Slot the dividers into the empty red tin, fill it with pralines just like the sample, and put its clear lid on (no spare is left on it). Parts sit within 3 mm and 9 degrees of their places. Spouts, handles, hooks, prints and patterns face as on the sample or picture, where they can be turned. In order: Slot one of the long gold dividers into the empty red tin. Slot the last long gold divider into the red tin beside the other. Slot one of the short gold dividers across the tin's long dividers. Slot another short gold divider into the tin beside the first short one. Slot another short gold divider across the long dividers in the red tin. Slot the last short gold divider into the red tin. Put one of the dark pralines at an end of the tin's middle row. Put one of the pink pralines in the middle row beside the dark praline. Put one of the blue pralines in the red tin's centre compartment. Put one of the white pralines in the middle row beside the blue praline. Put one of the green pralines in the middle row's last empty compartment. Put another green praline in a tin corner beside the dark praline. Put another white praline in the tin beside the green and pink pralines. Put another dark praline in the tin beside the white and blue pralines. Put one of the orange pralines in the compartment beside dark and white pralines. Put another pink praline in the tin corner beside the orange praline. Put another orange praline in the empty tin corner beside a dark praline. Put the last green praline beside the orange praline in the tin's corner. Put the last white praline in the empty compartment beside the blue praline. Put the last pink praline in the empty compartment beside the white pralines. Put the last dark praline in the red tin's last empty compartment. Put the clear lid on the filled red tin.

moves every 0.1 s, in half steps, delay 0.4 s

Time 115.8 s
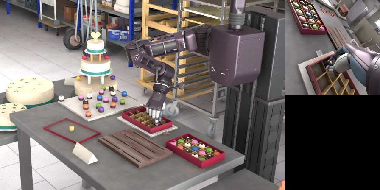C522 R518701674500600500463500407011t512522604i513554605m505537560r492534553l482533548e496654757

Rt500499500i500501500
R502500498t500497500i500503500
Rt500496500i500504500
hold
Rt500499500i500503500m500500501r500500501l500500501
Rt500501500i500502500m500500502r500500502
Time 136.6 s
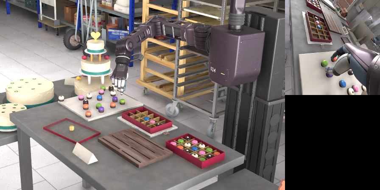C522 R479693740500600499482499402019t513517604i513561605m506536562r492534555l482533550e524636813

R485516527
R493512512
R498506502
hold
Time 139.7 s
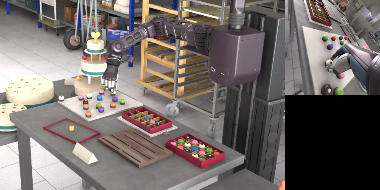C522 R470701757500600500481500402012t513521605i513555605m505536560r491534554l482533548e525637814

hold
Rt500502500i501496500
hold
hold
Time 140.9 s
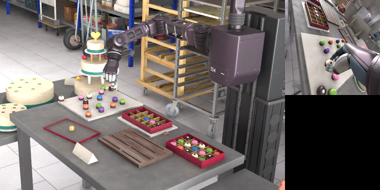C522 R472693754500600500481500402011t513521605i513554606m505536559r492534553l482533548e526636815

R555498397500496500500e460504468
R555500397500496500500e454502460
R553498399498496500500
R551500401498496500500
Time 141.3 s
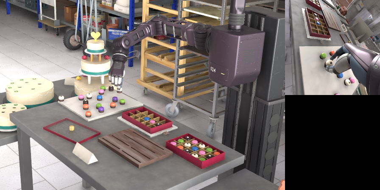C522 R480692737500600500483500401011t513521605i513554606m505536559r492534553l482533548e522637812

R549498405500496500500
R548500411500496500500t501504499i500498499
R540500426
R535504436498498500500
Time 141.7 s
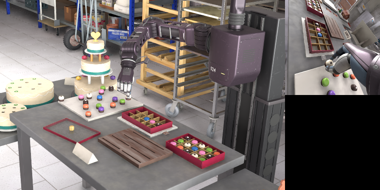C522 R490692717500600500486500401011t513521605i513554606m505536559r492534553l482533548e512638802

R529508448
R524514459500498500500
R515526475e489510477
R507534488e495512488
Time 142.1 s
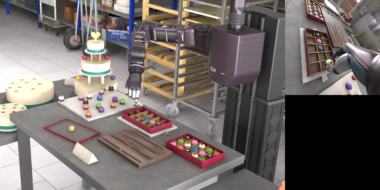C522 R498692701500600500488500401011t513522604i513555605m505536559r492534553l482533548e504640791

R502534498e500512496
R502528500e500508496
R502518500e500504498
Re502506502
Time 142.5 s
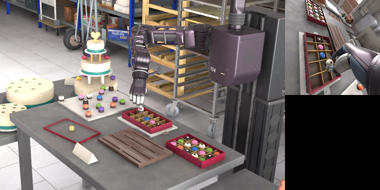C522 R501697696500600500489500401011t513522604i513555605m505536559r492534553l482533548e501643785

hold
hold
hold
Rt500501500i500498500
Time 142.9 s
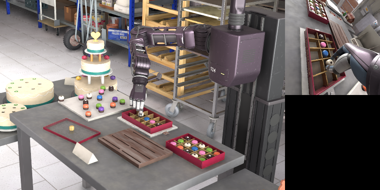C522 R501701696500600500489500401011t513522604i513555605m505536559r492534553l482533548e501644784

Rt501500500i500499500
Rt500498500i500502500
Rt500497500i500504500
hold
Ri500503500m500500501r500500501l500500501
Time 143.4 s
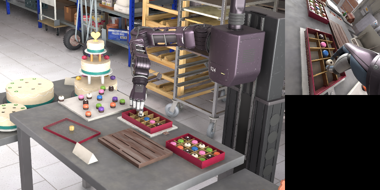C522 R501701696500600500489500401011t513522604i513555606m505536559r492534553l482533548e501645784

Rm500500502
Rt499500500r500500502
R502498498m500500502l500500502
R502496498
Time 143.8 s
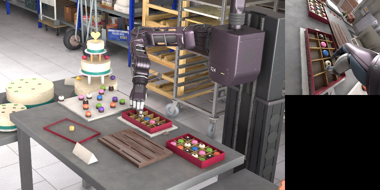C522 R501701696500600500489500401016t513519604i513559606m505536560r492534554l482533548e501645784

R502486500t500498500i500501500r500500501
R502470500
R498462506
R493466516500502500500
R482476535500506500500
R467486560500514500500
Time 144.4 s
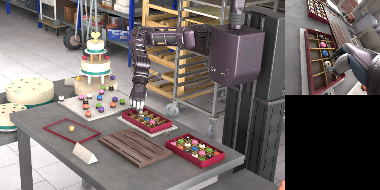C522 R501699696500600500489500401017t513518604i513560606m505536562r492534555l482533550e501643785

R456492580500522500500
R451498593500526500500
R453500593500526500500
R454500584502524500500
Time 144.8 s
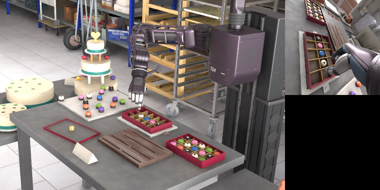C522 R499693701500600500486500401018t513517604i513561606m505536562r492534555l482533550e505640792

R460500572502520500500
R465504562502518500500
R474508549500514500500
R482514535
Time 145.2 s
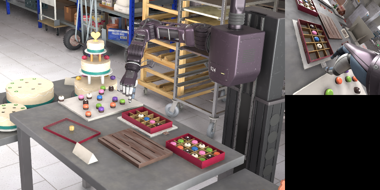C522 R489693719500600499469499405019t513517604i513561606m505536562r492534555l482533550e515638806

R489516521
hold
hold
hold
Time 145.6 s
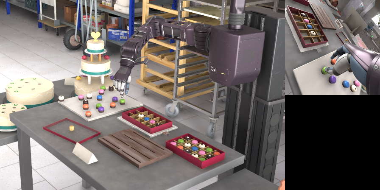C522 R482694731500600499459500409019t513517604i513561606m505536562r492534555l482533550e521637811

R502510498
R502520500
R502526500
R502524500
